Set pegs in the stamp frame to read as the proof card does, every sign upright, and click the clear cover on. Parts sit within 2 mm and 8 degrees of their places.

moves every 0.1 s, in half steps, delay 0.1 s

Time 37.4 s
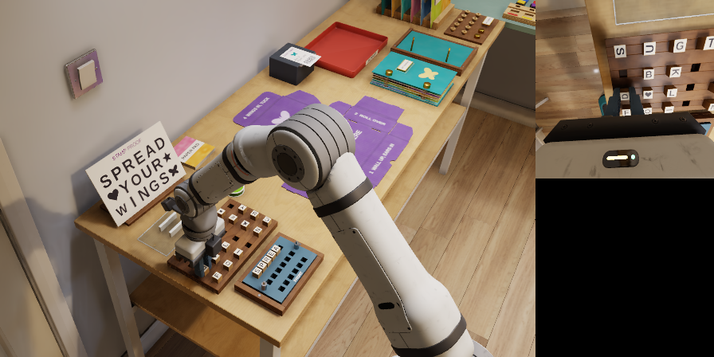C543 R466742437500600499554500584015e513616393

R500494500
R500474500
R503454500501502502500
R512444504500512500500
R527446511500528500500
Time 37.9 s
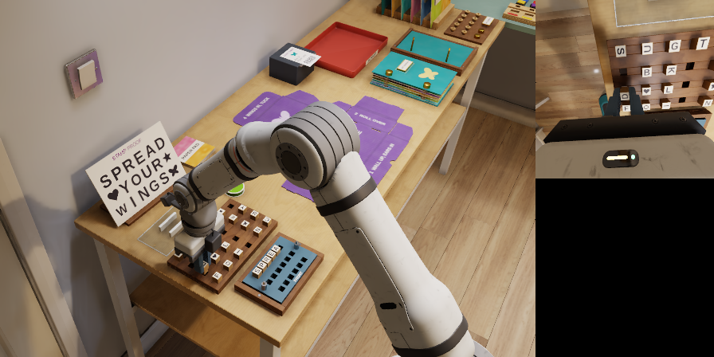C543 R466738437500600500554500584015e515614391

R551460521500554500500
R575474528500576500500
R589488533499590498500
R591496536499594498500
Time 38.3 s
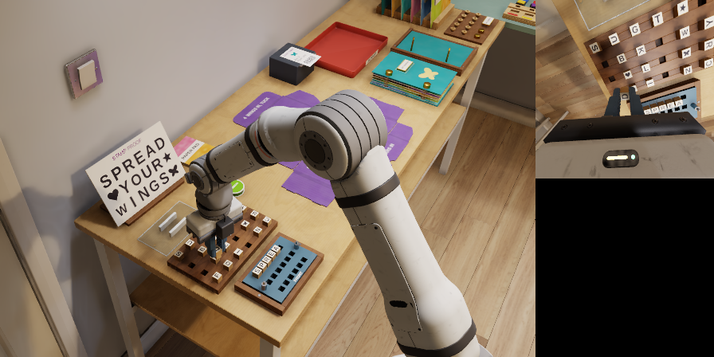C543 R476728441499600500581500559015e523607390

R591500536499596498500
R591500536500596500500
R589500533500594500500
R585502531500588500500
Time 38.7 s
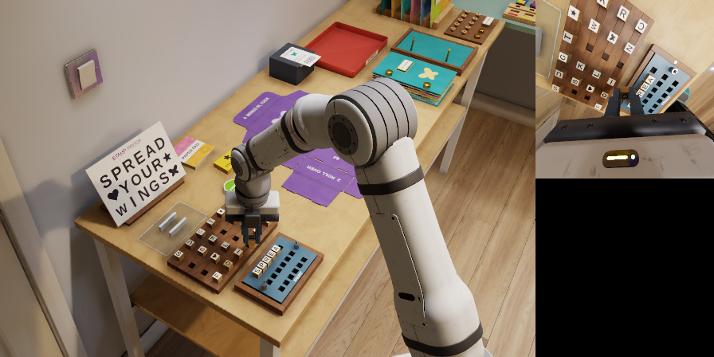C543 R495728448500600500600500494015e533605393

R563510524499566498500
R539518514500542497500
R517514507502520499500
hold
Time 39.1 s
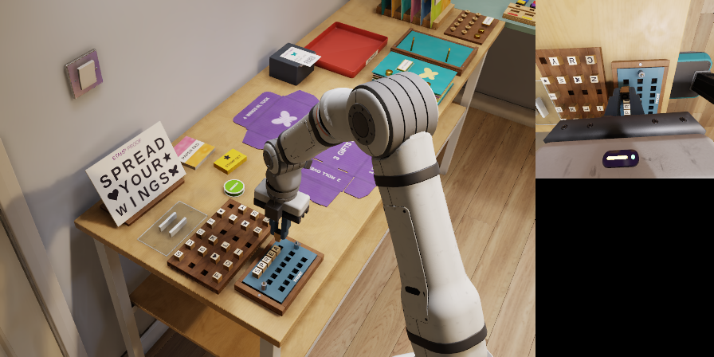C543 R508729453500600499587500450015e539604396

R500500500500500500500
hold
R499502498
R500514500
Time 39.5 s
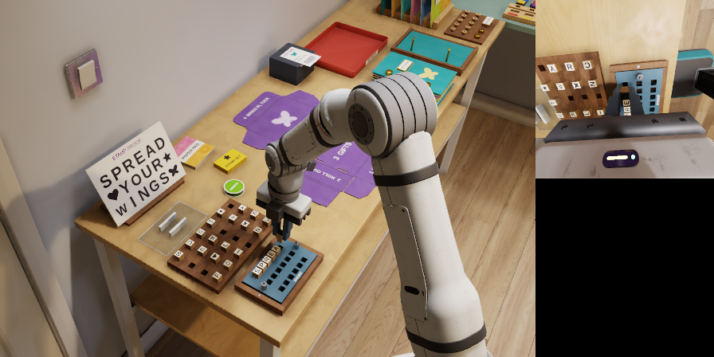C543 R509730454500600500584500445015e539605397

R499528498
R500534500
R500530500
R502526499
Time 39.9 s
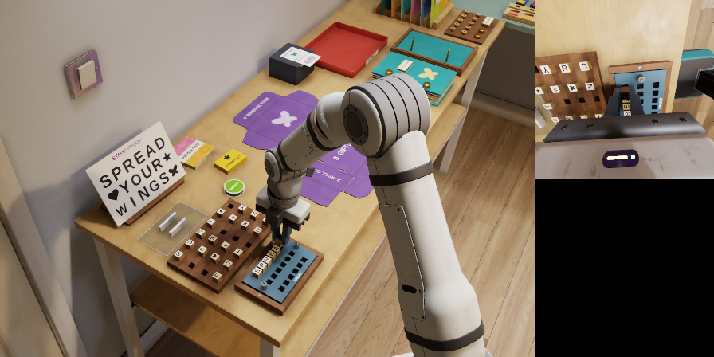C543 R509735454500600500584500445015e537607399

R500522500
hold
R500504500
hold
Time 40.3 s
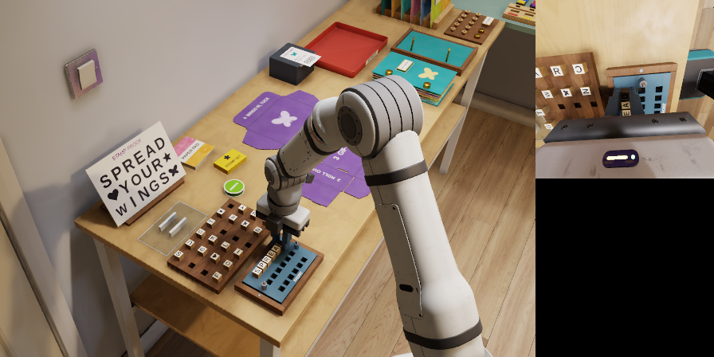C543 R509739453500600500584500445015e536609401

hold
R500502500500500500510
R500502500500500500508
hold
hold
